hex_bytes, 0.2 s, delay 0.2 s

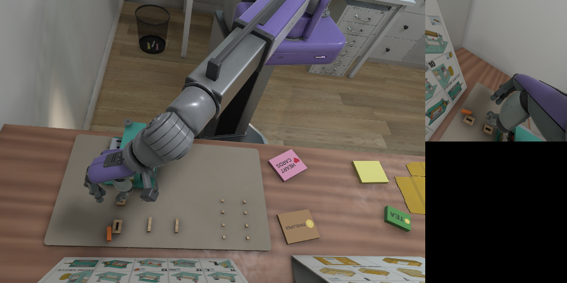R -115 596 257, 0 99 -11, -100 1 7, 23, tips 15 29 122, 24 66 123, 7 66 123, -9 32 78, -18 32 70. Base. Camera 766, 14 81 58, 98 -18 0

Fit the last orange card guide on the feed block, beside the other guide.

812828A3280880975FC11800800800800800800800800800800800800800800800800800800
